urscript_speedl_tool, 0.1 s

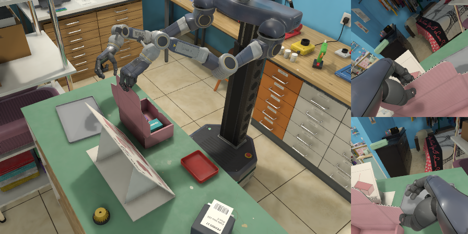R -290 847 1231, 31 61 -73, -92 0 -39, 40, tips 15 19 124, 24 75 125, 6 74 125, -10 40 66, -22 39 60. L -178 791 1059, -17 98 -12, 80 21 56, 0, tips 15 -40 124, 24 -53 125, 6 -53 124, -9 -40 59, -21 -40 54. Base. Camera 1068, 2 67 74, 100 -3 0

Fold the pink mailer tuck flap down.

speedl(in_tool([0.000, 0.000, 0.000, 0.00, 0.00, 0.00]), a=5) # right
rq_move(148) # right
set_thumb([0.000, 0.000, 0.000]) # right
set_index([0.000, 0.000, 0.000]) # right
set_middle([0.000, 0.000, 0.000]) # right
set_ring([0.000, 0.000, 0.000]) # right
set_little([0.000, 0.000, 0.000]) # right
speedl(in_tool([-0.003, 0.038, 0.000, 0.39, -0.01, 0.00]), a=5) # left
rq_move(255) # left
set_thumb([0.000, 0.000, 0.000]) # left
set_index([0.000, 0.000, 0.000]) # left
set_middle([0.000, 0.000, 0.000]) # left
set_ring([0.000, 0.000, 0.000]) # left
set_little([0.000, 0.000, 0.000]) # left
set_base([0.000, 0.000, 0.00])
